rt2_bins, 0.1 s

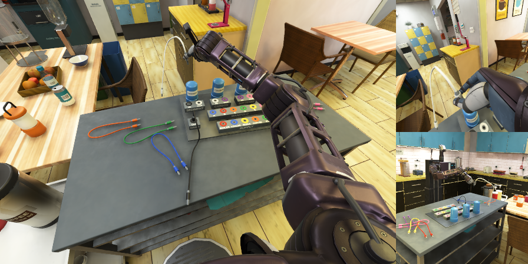R 736 -200 292, 60 52 -61, 65 -76 0, 2, tips 13 29 104, 13 49 105, 5 38 53, -8 36 47, -18 35 42. Base. Head -20 50. Camera 125 -27 578, 61 -22 -77, -34 -94 0

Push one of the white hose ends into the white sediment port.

0 129 129 115 128 127 125 255 128 126 130 128 131 130 128 128 128 128 128 128 128 128 128 128 128 128 128 128
